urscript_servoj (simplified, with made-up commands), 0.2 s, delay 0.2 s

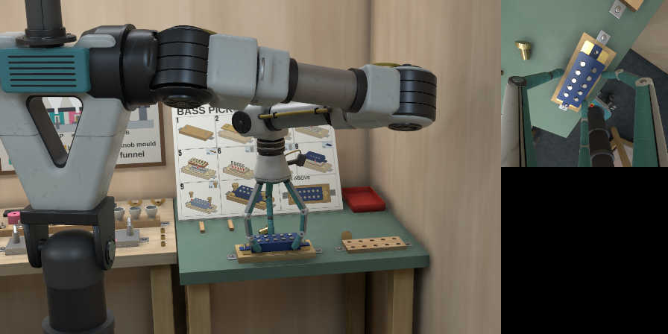R joints 62 70 -86 130 66 -80 -131, 422 -300 35, 1 -2 -100, -97 -24 -1, 83, tips 0 -54 200, 39 23 199, -39 22 199. Torso joints 440. Base. Camera -1154 -473 653, 95 13 -27, 13 -99 -3
servoj([1.0869, 1.2151, -1.5008, 2.2690, 1.1597, -1.3972, -2.2947])
rq_move(134)
set_thumb([0.000, -0.054, 0.200])
set_index([0.039, 0.023, 0.199])
set_middle([-0.039, 0.022, 0.199])
set_torso([0.440])
set_base([0.000, 0.000, 0.0000])

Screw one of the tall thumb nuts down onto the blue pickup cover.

servoj([1.1153, 1.2249, -1.4801, 2.2964, 1.1951, -1.4384, -2.2887])
rq_move(135)
set_index([0.038, 0.023, 0.200])
set_middle([-0.038, 0.022, 0.199])
set_base([0.000, 0.000, 0.0001])
